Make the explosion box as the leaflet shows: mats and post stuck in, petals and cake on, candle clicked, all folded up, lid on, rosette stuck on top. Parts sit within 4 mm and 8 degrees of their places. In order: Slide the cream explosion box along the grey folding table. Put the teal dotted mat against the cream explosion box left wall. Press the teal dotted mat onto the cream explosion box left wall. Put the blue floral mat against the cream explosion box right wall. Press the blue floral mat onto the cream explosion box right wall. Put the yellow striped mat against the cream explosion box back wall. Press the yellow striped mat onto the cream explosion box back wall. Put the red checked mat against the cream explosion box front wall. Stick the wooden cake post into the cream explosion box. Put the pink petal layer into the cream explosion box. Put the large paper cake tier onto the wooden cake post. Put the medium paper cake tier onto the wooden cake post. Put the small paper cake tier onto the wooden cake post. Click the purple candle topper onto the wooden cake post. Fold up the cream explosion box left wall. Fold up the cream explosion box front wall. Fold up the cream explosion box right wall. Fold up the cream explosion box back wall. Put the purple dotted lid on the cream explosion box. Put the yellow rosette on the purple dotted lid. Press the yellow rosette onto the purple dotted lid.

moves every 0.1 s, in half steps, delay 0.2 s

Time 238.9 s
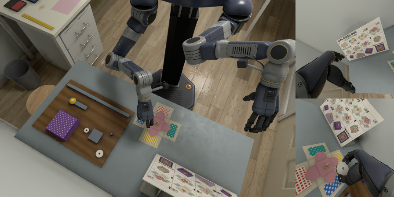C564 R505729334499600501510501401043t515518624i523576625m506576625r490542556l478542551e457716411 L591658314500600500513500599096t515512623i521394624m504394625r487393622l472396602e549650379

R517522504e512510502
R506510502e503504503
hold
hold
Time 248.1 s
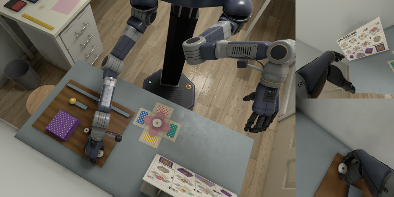C564 R441748293500600500452500412033t515522625i524570625m506570626r490540567l479540560e456700396 L591658314500600500513500599096t515512623i521394624m504394625r487393622l472396602e549650379

R502494501i499494499m500494498r500500497l501500497
R503482503t501513497i499492499m500493498r500500497
R506468505r500500497l501500498
R524460515500498500500r500500497l500500498
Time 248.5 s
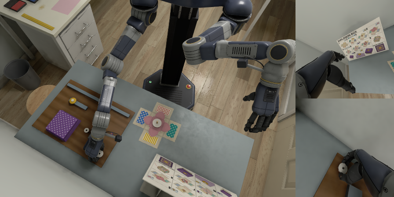C564 R441747293500600500452500412031t515524624i524571625m507570625r490540563l479540557e456700396 L591658314500600500513500599096t515512623i521394624m504394625r487393622l472396602e549650379

R546458529r500500497l500500498e489508517
R567466541500498500500
R581474547500498500500r500501497l500501498
R587478549
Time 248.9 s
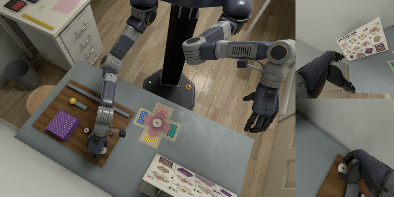C564 R448739297500600499453499412031t515524624i524570625m507569625r490540560l479540555e454701398 L590658314500600500513500599096t515512623i521394624m504394625r487393622l472396602e549650379

R588482551501498498500
R590486552503496500500r499501498l500501498
R590488552e513516506
R590488552500498500500e513514503
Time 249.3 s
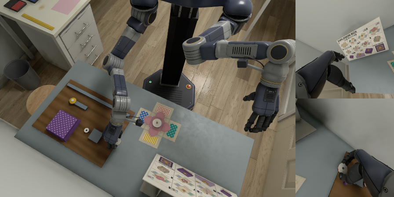C564 R466735307500600499454499411031t515524624i524570625m507569625r490541558l479541553e455708403 L591658314500600500513500599096t515512623i521394624m504394625r487393622l472396602e549650379

R588490551500498500500t500513497r500502499
R591494550503496500500
R591496550
R590498552500498500500
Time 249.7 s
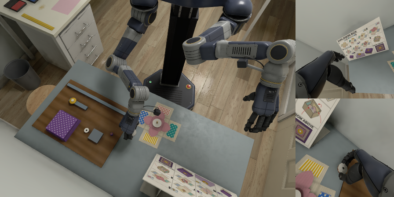C564 R485733318499600499456499410031t515524624i524570625m507569625r490542556l478542551e458712405 L591658314500600500513500599096t515512623i521394624m504394625r487393622l472396602e549650379

R588502551500498500500e528510492
R582506548501496498500e526508491
R572510542e528508492
R554514529
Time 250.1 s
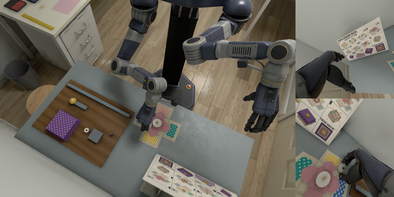C564 R505733329500600499458499409031t515524624i524570625m507569625r490543556l478542551e465715404 L591658314500600500513500599096t515512623i521394624m504394625r487393622l472396602e549650379

R533514520
R517510511
R505502504
hold
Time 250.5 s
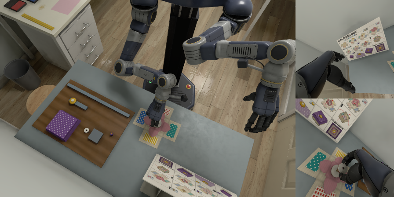C564 R515736335500600499459500409031t514524624i524570625m507569625r490543556l478542551e469717403 L591658314500600500513500599096t515512623i521394624m504394625r487393622l472396602e549650379

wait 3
R499500502
hold
R499498502t502513497m499494499
hold
hold
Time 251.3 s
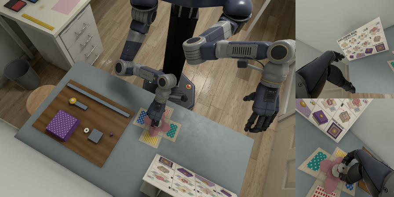C564 R515736335500600500458500409031t514524624i524570625m507569625r490543556l478542551e470718404 L591658314500600500513500599096t515512623i521394624m504394625r487393622l472396602e549650379

R502506501500498503500
R503514500
R504518501500498500500
R503518503
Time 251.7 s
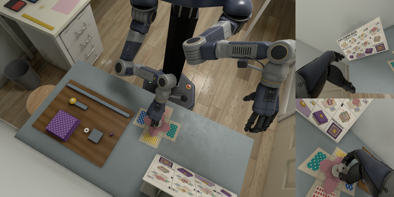C564 R515736334499600500459500409031t515524624i524570625m506569625r490543556l478542551e470718404 L591658314500600500513500599096t515512623i521394624m504394625r487393622l472396602e549650379

R500522503
R500526503
R500524503
R500518500
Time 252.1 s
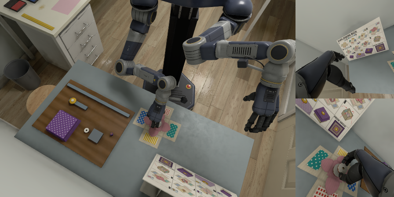C564 R515741334499600500460500408031t515524624i524570625m506569625r490543556l478542551e470719406 L591658314500600500513500599096t515512623i521394624m504394625r487393622l472396602e549650379

hold
R500502503
hold
hold
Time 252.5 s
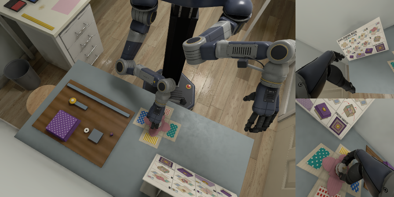C564 R515745334499600500460500408031t515524624i524570625m506569625r490543556l478542551e470721408 L591658314500600500513500599096t515512623i521394624m504394625r487393622l472396602e549650379

Rt500512497
Rt500509498i500494499m500496499
Rt500503500i500498500m500499500
Rt500499500i500501500m500501500
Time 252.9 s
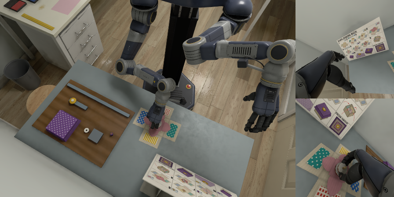C564 R515745334499600500460500408031t515524624i524570625m506569625r490543556l478542551e470721408 L591658314500600500513500599096t515512623i521394624m504394625r487393622l472396602e549650379

Rt500498500i500502500m500502500
Rt500497500i500504500m500503500
Rt500496500i500505500m500504500
Rm500505500r500498504l501498502
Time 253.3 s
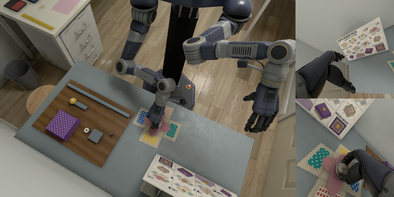C564 R515745334499600500460500408034t515522624i524571626m506571626r490543556l478542551e470721408 L591658314500600500513500599096t515512623i521394624m504394625r487393622l472396602e549650379

Rl501497503
Rr500498507l500498505
hold
Rt500499500r500500504l500500503
